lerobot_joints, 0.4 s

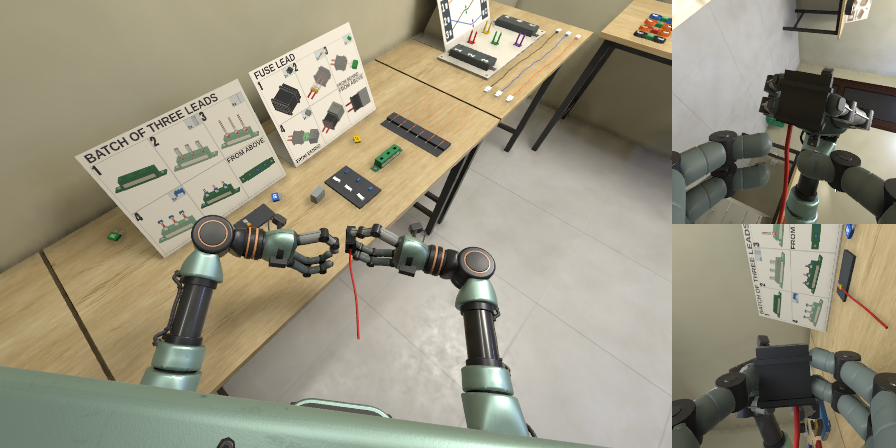R joints 0 -3 91 85 -79 94, 467 7 174, 20 98 -4, -4 -3 -100, 33, tips 0 -25 145, 12 26 146, -12 25 146. L joints -4 5 110 72 -85 115, 427 44 174, 16 -92 -36, 16 -34 93, 17, tips 0 17 130, 12 -16 130, -12 -17 130. Torso joints 755. Base. Camera 125 8 725, 57 7 -82, 11 -99 0
{"right_j1.pos": 0.4, "right_j2.pos": -2.7, "right_j3.pos": 91.3, "right_j4.pos": 84.8, "right_j5.pos": -78.6, "right_j6.pos": 93.7, "right_grip.pos": 26, "right_thumb_x.pos": 0.0, "right_thumb_y.pos": -24.7, "right_thumb_z.pos": 145.0, "right_index_x.pos": 11.5, "right_index_y.pos": 26.1, "right_index_z.pos": 146.5, "right_middle_x.pos": -11.5, "right_middle_y.pos": 24.7, "right_middle_z.pos": 146.2, "left_j1.pos": -4.2, "left_j2.pos": 5.2, "left_j3.pos": 109.9, "left_j4.pos": 71.8, "left_j5.pos": -85.3, "left_j6.pos": 114.6, "left_grip.pos": 13, "left_thumb_x.pos": 0.0, "left_thumb_y.pos": 17.4, "left_thumb_z.pos": 129.7, "left_index_x.pos": 11.5, "left_index_y.pos": -16.2, "left_index_z.pos": 130.5, "left_middle_x.pos": -11.5, "left_middle_y.pos": -16.9, "left_middle_z.pos": 130.4, "t1.pos": 754.8, "forward.pos": 0.0, "left.pos": 0.0, "turn_left.pos": 0.0}

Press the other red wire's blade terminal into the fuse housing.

{"right_j1.pos": 0.5, "right_j2.pos": -2.7, "right_j3.pos": 91.2, "right_j4.pos": 84.8, "right_j5.pos": -78.6, "right_j6.pos": 93.7, "right_grip.pos": 14, "right_thumb_x.pos": 0.0, "right_thumb_y.pos": -4.5, "right_thumb_z.pos": 137.0, "right_index_x.pos": 11.5, "right_index_y.pos": 7.8, "right_index_z.pos": 141.3, "right_middle_x.pos": -11.5, "right_middle_y.pos": 10.4, "right_middle_z.pos": 142.1, "left_j1.pos": -4.4, "left_j2.pos": 16.1, "left_j3.pos": 115.5, "left_j4.pos": 58.3, "left_j5.pos": -81.0, "left_j6.pos": 131.9, "left_grip.pos": 13, "left_thumb_x.pos": 0.0, "left_thumb_y.pos": 17.2, "left_thumb_z.pos": 129.7, "left_index_x.pos": 11.5, "left_index_y.pos": -15.9, "left_index_z.pos": 130.2, "left_middle_x.pos": -11.5, "left_middle_y.pos": -16.2, "left_middle_z.pos": 130.5, "t1.pos": 754.8, "forward.pos": 0.0, "left.pos": 0.0, "turn_left.pos": 0.0}
